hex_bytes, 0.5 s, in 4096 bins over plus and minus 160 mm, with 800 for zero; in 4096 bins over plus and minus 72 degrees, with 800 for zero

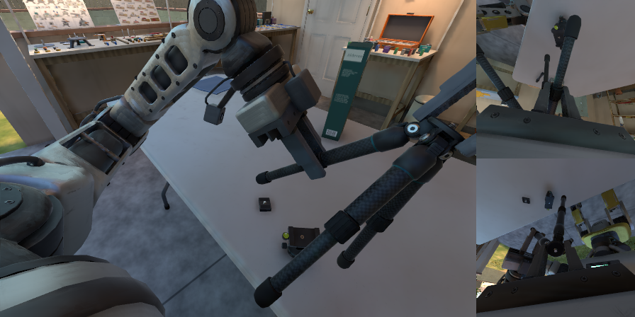R 190 90 164, -53 85 1, 35 23 -91, 33. L 107 176 219, 59 76 -26, 47 -6 88, 22. Base. Camera 409, 0 61 79, 100 0 0

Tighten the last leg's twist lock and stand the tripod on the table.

7F87F980280579B8CDC588007FF7F97667F9806A91800800800
